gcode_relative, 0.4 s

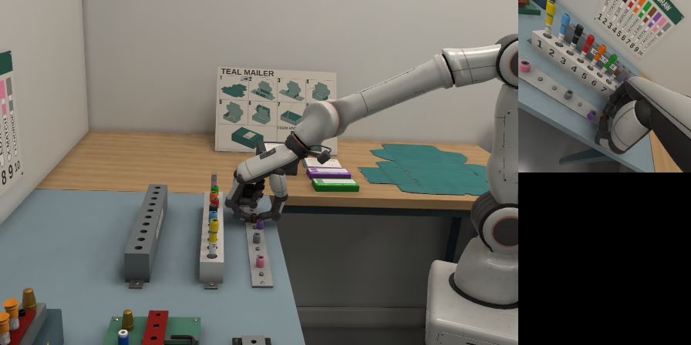R 607 139 6, 6 2 -100, 92 39 7, 4, tips 25 48 155, 26 84 157, 9 62 105, -14 57 93, -30 56 84. Camera 268 1184 514, 29 -90 -33, -95 -32 6

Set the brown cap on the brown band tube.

G91 G1 X0.0 Y0.0 Z0.0 A0.0 B0.0 C0.0 S0.0
M100 (thumb) 0.1 3.0 -2.5
M100 (index) 0.4 -3.8 -3.1
M100 (middle) 0.2 -0.4 -4.1
M100 (ring) 0.1 1.1 -3.0
M100 (little) -0.3 1.0 -2.8
